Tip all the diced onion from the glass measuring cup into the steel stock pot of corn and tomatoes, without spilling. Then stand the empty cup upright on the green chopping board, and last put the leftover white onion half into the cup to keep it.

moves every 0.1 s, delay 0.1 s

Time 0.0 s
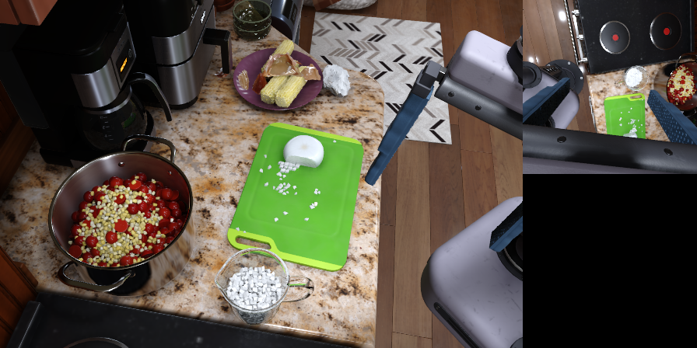C553 R545611325475596490413482545128e623582357

hold
R499502499
R496506497499499499500
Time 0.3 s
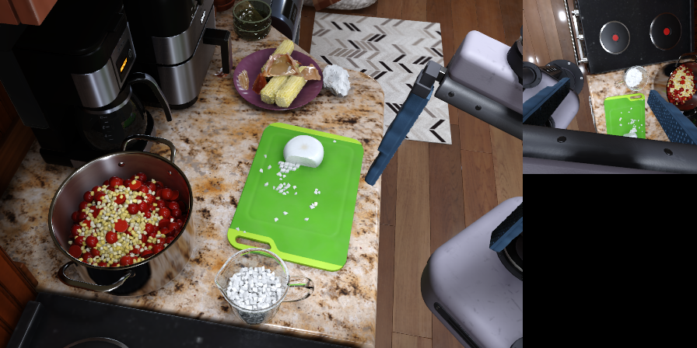C553 R545612325475596490413482545128e623582357

R492513494496497499500
R487521490494496499500
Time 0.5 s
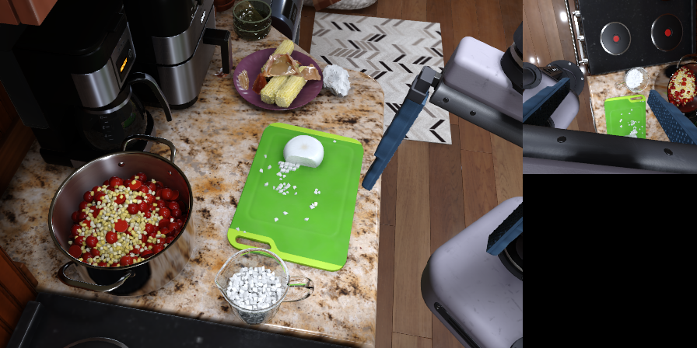C553 R544613324476597489412484544128e622582357

R483529487492496498500
R479536485489497498500
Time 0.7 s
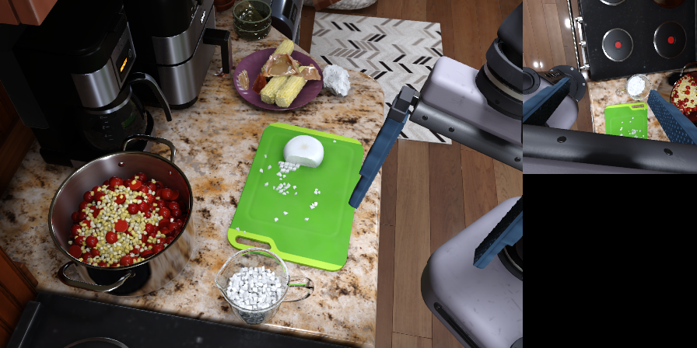C553 R541619321478596483410487542128e622582356

R475540487487499499500
R473541491486501501500
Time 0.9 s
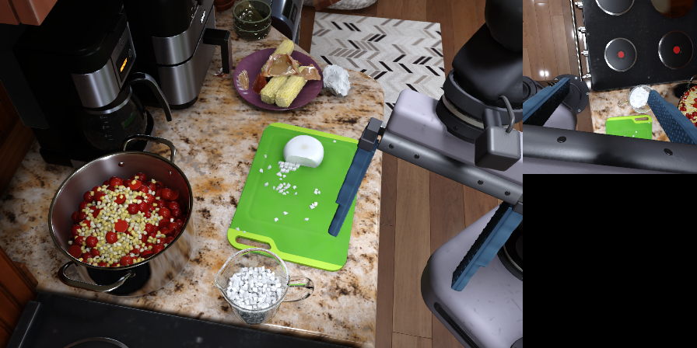C553 R535627318480595474409492542128e621582355

R472541497485504503500
R472541502486507504500
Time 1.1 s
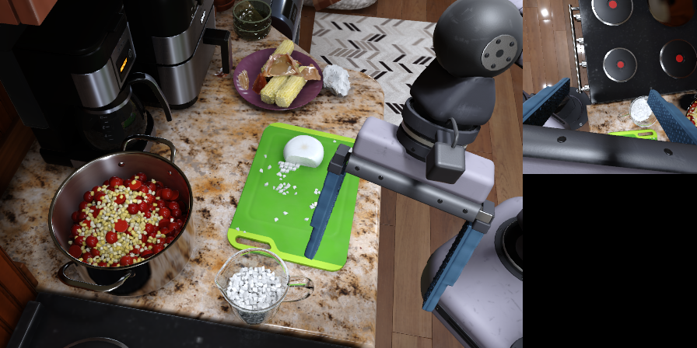C553 R529636316479591464410496544128e619581354

R473540509488510504500
R474539517489513504500
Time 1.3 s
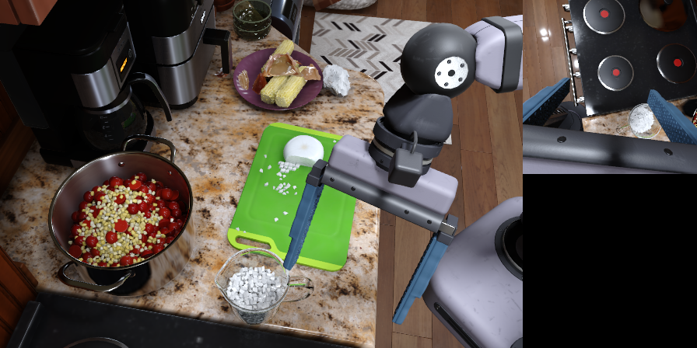C553 R523645317475586456413499549128e618581353

R478538523491515505500
R482538529494517504500
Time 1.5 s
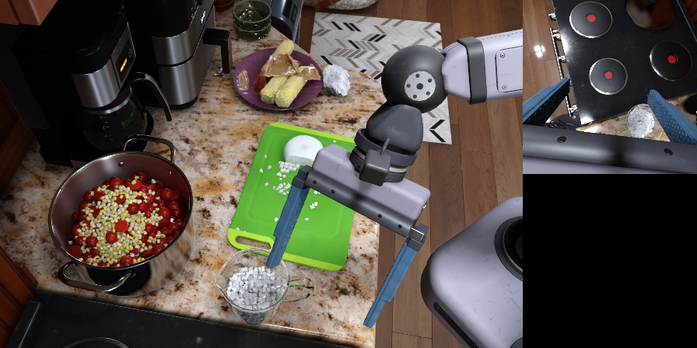C553 R518654321468582453419501558128e616581352

R487536533497518503500
R491536536498518503500
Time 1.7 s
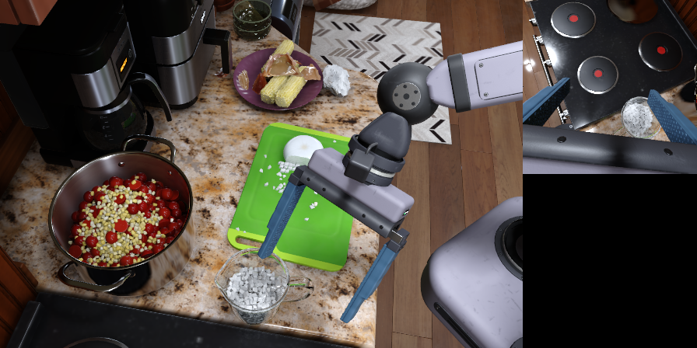C553 R514662328459579454427502568128e615581351

R496536537500517502500
R502535538501517500500
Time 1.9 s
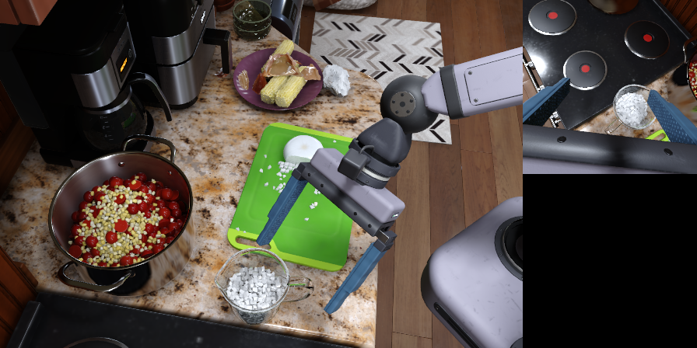C553 R512670336452577459437502577128e614581351

R506531535502515499500
R508525529502512499500
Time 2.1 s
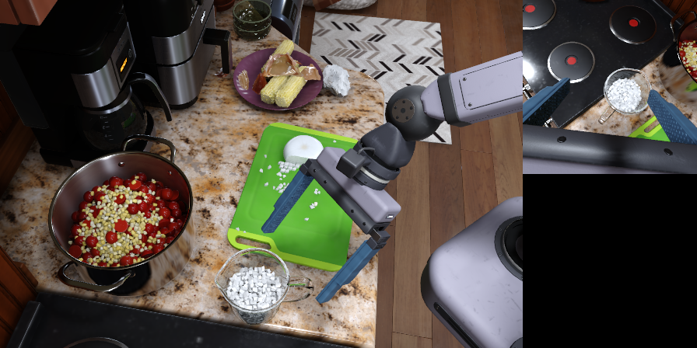C553 R513677344448578465447502585128e612581351

R507518521502509499500
R505512513502506499500
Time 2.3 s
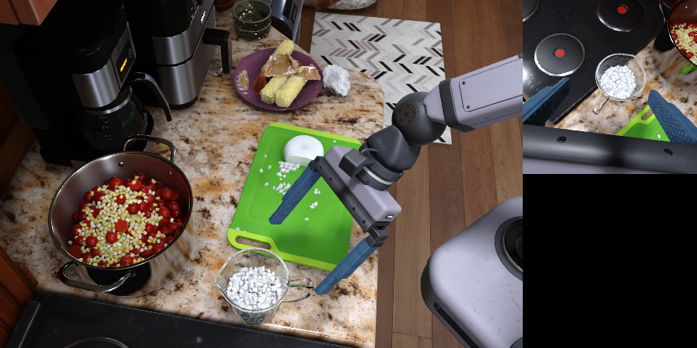C553 R514682350445579471454501589128e611581352

R503507507502503499500
hold
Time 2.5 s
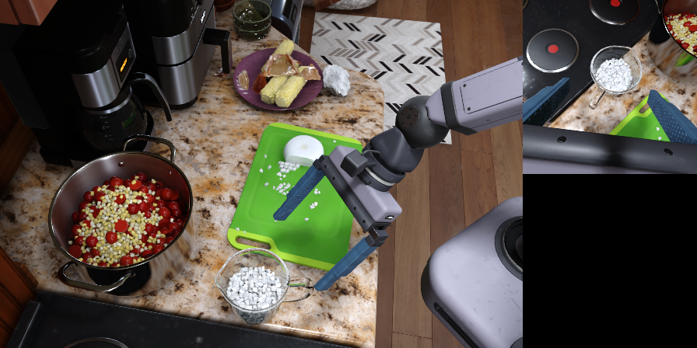C553 R515685353445579474457500590128e611581352

hold
R499499500500500500500
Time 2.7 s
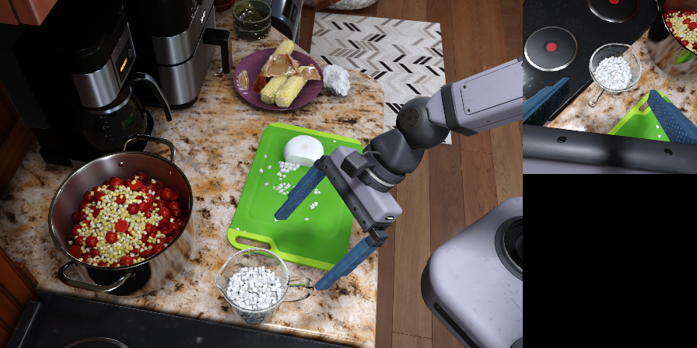C553 R516685353445580474458500591128e611581352

R496498499500502501500
R492498497500504502500
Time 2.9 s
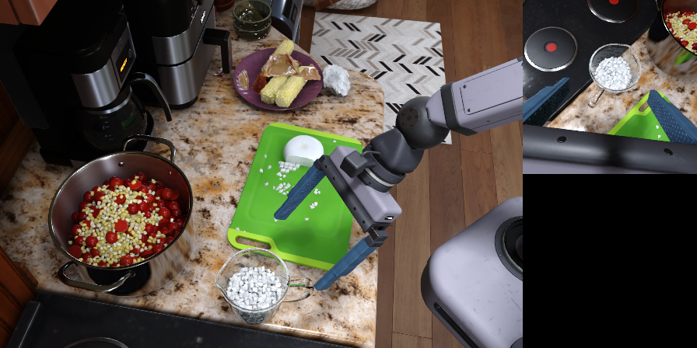C553 R515685353445579475458500591128e611581352

R485496495499506503500
R479494494499509504500
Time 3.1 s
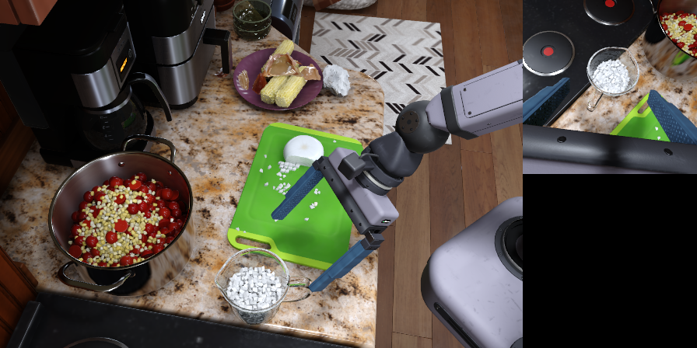C553 R513684352443579477461499592128e611581352

R476492492499513505500
R477492490498515506500
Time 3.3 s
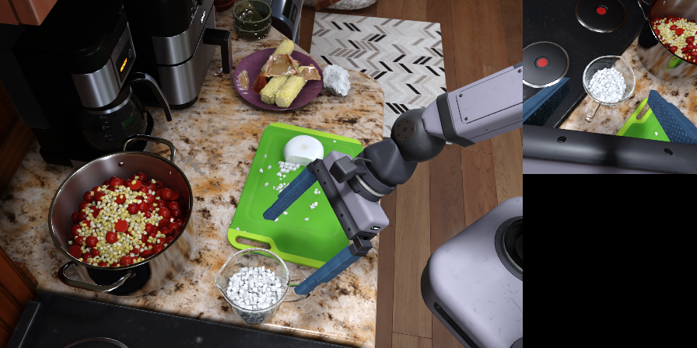C553 R508683351439577481469499595128e610581352

R482494490497517505500
R488496491498518503500
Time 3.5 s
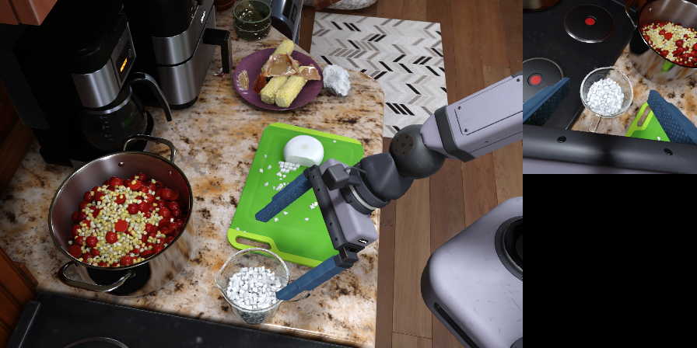C553 R503682348434574487481499598128e610581352

R494499492498518501500
R501501492498517500500
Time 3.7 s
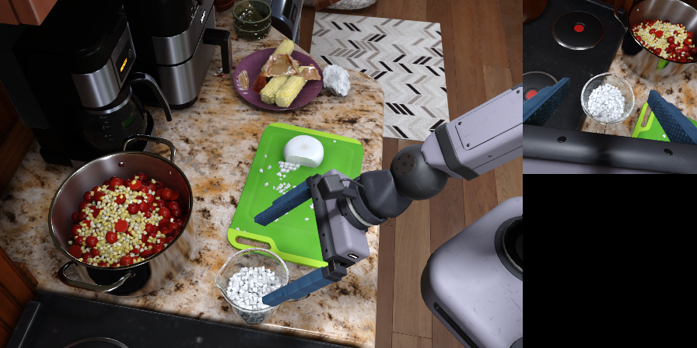C553 R501681346431573496495501600128e609581352

R509504492498517498500
R515508492499517496500
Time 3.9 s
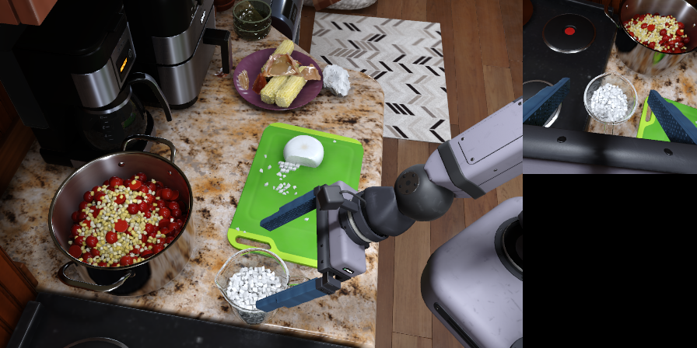C553 R502682345432573504508502600128e608581352

R521512493499517494500
R523517494500515494500
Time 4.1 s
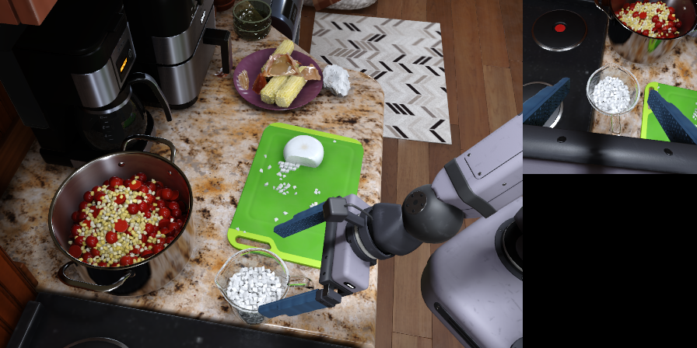C553 R506684343436576512522502598128e608581351

R511527499500511495500
R495537505500506497500
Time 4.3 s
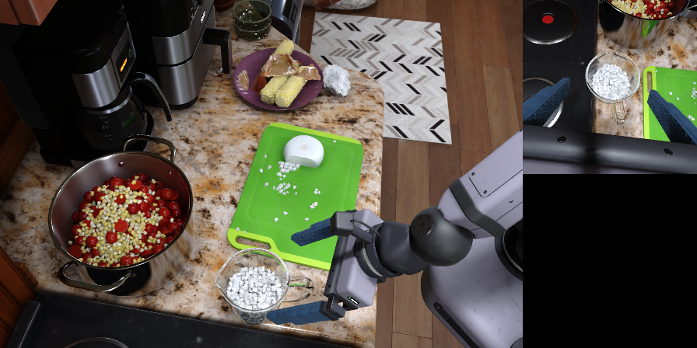C553 R511688342441578519532501595128e606581350

R483541508500502498500
R480540507
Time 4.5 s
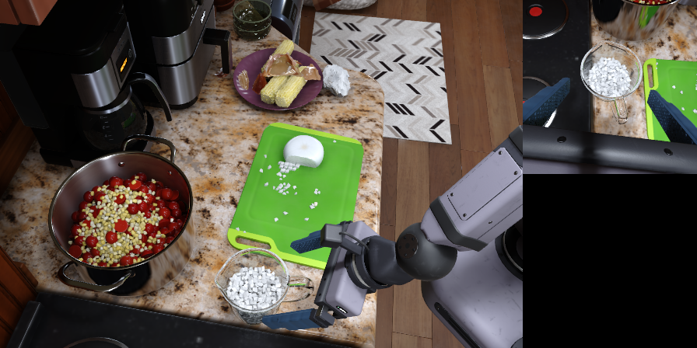C553 R508697344443579522536500593128e598582347

R481536507
R483532506
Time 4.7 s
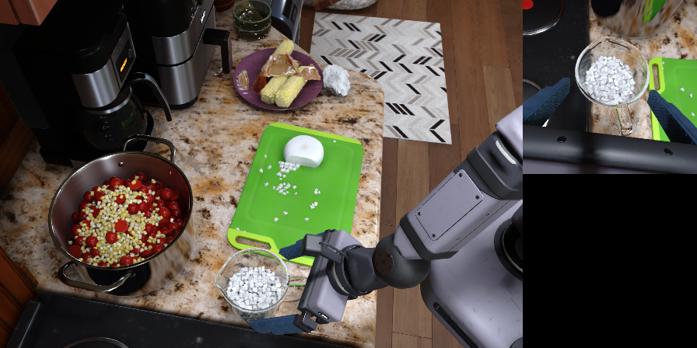C553 R504706345444580522536500593128e587585344

R486524504
R489518504
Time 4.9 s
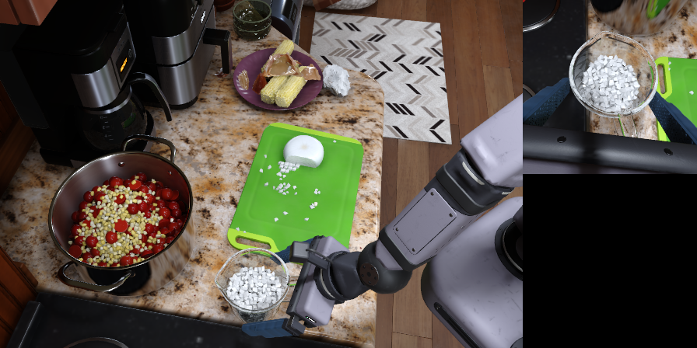C553 R500713347444580522536500593128e578588342

R492513503
R495510502
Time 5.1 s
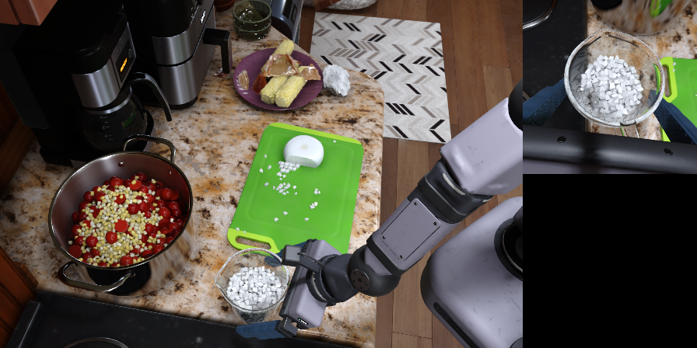C553 R498716347444580522536500593128e573591342

R497505501
hold
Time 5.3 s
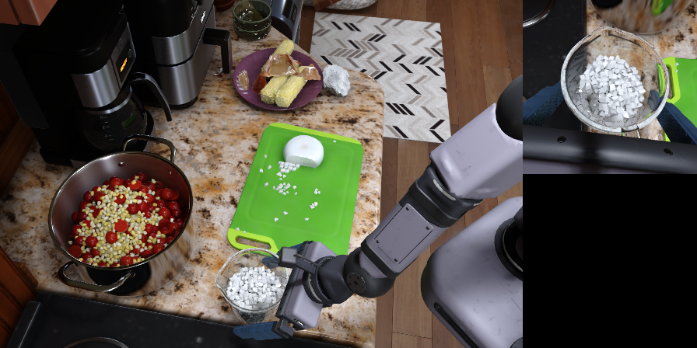C553 R497718348444580522536500593128e571593341

hold
hold
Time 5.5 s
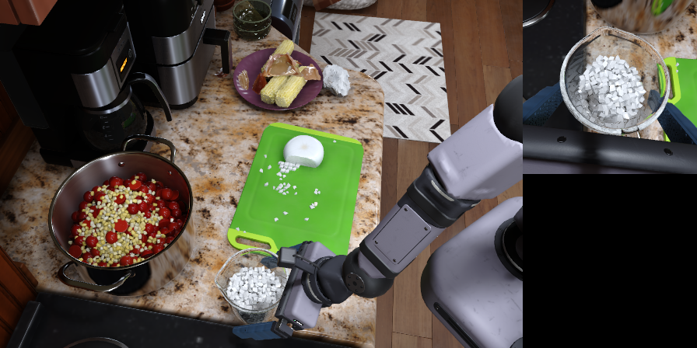C553 R497718348444580522536500593128e570593341

R500500500500500500460
R500500500500500500460
